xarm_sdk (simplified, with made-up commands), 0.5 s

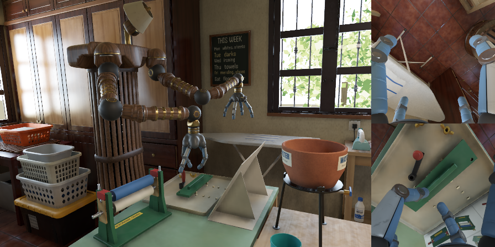R 640 -214 133, 0 -1 -100, 100 2 0, 32, tips 0 -26 179, 146 0 157, 0 26 179, -146 0 157. L 607 566 298, 0 0 -100, 4 -100 0, 195, tips 0 110 179, 110 0 179, 0 -110 179, -110 0 179. Base. Camera 1315 -1426 596, -50 85 -17, 86 51 -4
right.set_servo_cartesian([640.0, -213.6, 133.5, -179.8, 0.3, 91.1])
right.set_gripper_position(140)
right.move_thumb(0.0, -25.7, 178.6)
right.move_index(146.0, -0.1, 157.5)
right.move_middle(0.2, 26.2, 179.0)
right.move_ring(-146.4, 0.0, 157.0)
left.set_servo_cartesian([607.4, 565.6, 297.9, 179.9, -0.1, 2.4])
left.set_gripper_position(850)
left.move_thumb(0.0, 109.7, 178.8)
left.move_index(109.8, 0.0, 178.8)
left.move_middle(0.0, -109.8, 178.8)
left.move_ring(-109.8, 0.0, 178.8)
base.move(0.0, 0.0, 0.0)

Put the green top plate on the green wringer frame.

right.set_servo_cartesian([641.3, -210.1, 94.3, -180.0, -0.1, 91.7])
right.move_thumb(0.0, -25.8, 178.6)
right.move_index(145.9, -0.2, 158.1)
right.move_middle(0.2, 26.2, 178.4)
right.move_ring(-146.5, 0.0, 156.9)
left.set_servo_cartesian([607.1, 564.9, 298.8, 179.9, -0.1, 2.4])
base.move(-0.1, 0.1, 0.0)
